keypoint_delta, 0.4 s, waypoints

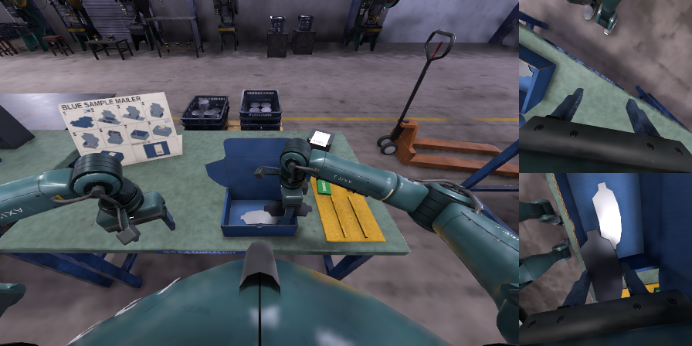R 86 463 302, 2 100 0, 0 0 100, 55. L -273 423 203, 0 100 1, -94 0 -34, 77. Base. Head 0 46. Camera 585, 0 72 70, 100 0 0

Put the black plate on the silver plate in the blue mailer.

R422540518499501512499500492 L500500500500500500500500500 B500500500
